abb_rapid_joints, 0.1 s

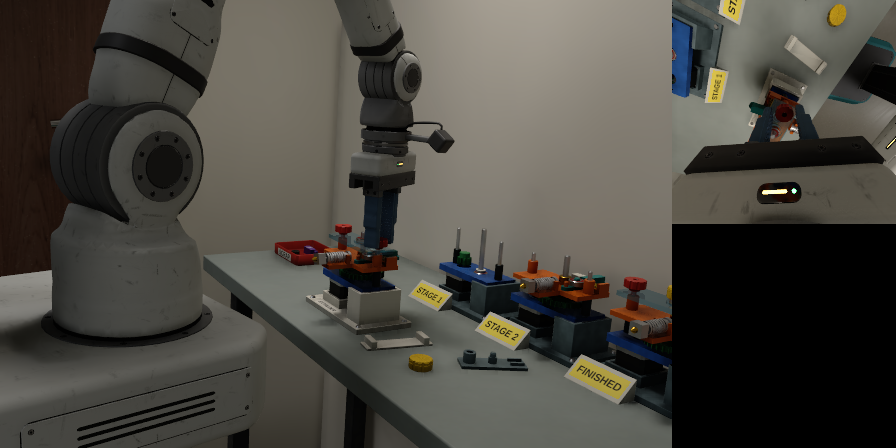R joints -9 18 126 0 36 80, 461 61 130, -1 0 -100, -95 -32 1, 32. Torso joints 471. Base. Camera -233 -660 349, 63 75 -20, 77 -64 5
MoveAbsJ [-8.6,17.8,126.1,0.0,36.4,80.2], vmax, fine, tool0;
g_MoveTo 32.4;
Set_torso [471.1];
Set_base [0.0,0.0,0.0];

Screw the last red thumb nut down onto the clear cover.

MoveAbsJ [-8.4,17.9,126.1,0.6,36.4,48.8], vmax, fine, tool0;
